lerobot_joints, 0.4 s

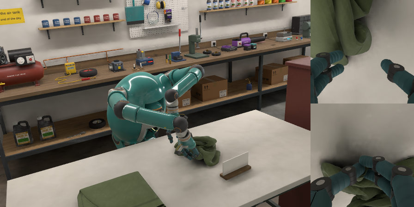R joints 113 60 -91 62 129 -76 -167, 622 -195 52, -10 41 -91, -99 -13 5, 0, tips 0 -4 143, 12 4 144, -12 7 146. L joints 136 20 -93 78 -72 73 2, 469 -149 89, 9 -6 -99, 15 -99 7, 56, tips 0 37 146, 12 -36 147, -12 -36 147. Torso joints 388. Base. Camera 1454 -1133 781, -71 62 -33, 68 73 -8
{"right_j1.pos": 113.4, "right_j2.pos": 59.7, "right_j3.pos": -91.3, "right_j4.pos": 62.0, "right_j5.pos": 129.1, "right_j6.pos": -76.4, "right_j7.pos": -166.6, "right_grip.pos": 0, "right_thumb_x.pos": 0.0, "right_thumb_y.pos": -4.3, "right_thumb_z.pos": 142.6, "right_index_x.pos": 11.5, "right_index_y.pos": 3.8, "right_index_z.pos": 144.5, "right_middle_x.pos": -11.5, "right_middle_y.pos": 7.1, "right_middle_z.pos": 145.7, "left_j1.pos": 136.2, "left_j2.pos": 20.1, "left_j3.pos": -92.9, "left_j4.pos": 78.2, "left_j5.pos": -71.8, "left_j6.pos": 73.5, "left_j7.pos": 2.5, "left_grip.pos": 45, "left_thumb_x.pos": 0.0, "left_thumb_y.pos": 37.2, "left_thumb_z.pos": 145.6, "left_index_x.pos": 11.5, "left_index_y.pos": -36.1, "left_index_z.pos": 146.6, "left_middle_x.pos": -11.5, "left_middle_y.pos": -35.9, "left_middle_z.pos": 146.6, "t1.pos": 388.4, "forward.pos": 0.0, "left.pos": 0.0, "turn_left.pos": 0.0}

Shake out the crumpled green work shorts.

{"right_j1.pos": 113.3, "right_j2.pos": 59.7, "right_j3.pos": -91.3, "right_j4.pos": 62.0, "right_j5.pos": 129.1, "right_j6.pos": -76.5, "right_j7.pos": -166.8, "right_grip.pos": 0, "right_thumb_x.pos": 0.0, "right_thumb_y.pos": 3.2, "right_thumb_z.pos": 138.2, "right_index_x.pos": 11.5, "right_index_y.pos": -2.2, "right_index_z.pos": 141.3, "right_middle_x.pos": -11.5, "right_middle_y.pos": -2.8, "right_middle_z.pos": 141.7, "left_j1.pos": 136.2, "left_j2.pos": 15.4, "left_j3.pos": -93.5, "left_j4.pos": 71.4, "left_j5.pos": -70.6, "left_j6.pos": 77.3, "left_j7.pos": -0.2, "left_grip.pos": 43, "left_thumb_x.pos": 0.0, "left_thumb_y.pos": 35.3, "left_thumb_z.pos": 145.5, "left_index_x.pos": 11.5, "left_index_y.pos": -34.7, "left_index_z.pos": 146.5, "left_middle_x.pos": -11.5, "left_middle_y.pos": -34.4, "left_middle_z.pos": 146.5, "t1.pos": 388.4, "forward.pos": 0.0, "left.pos": 0.0, "turn_left.pos": 0.0}
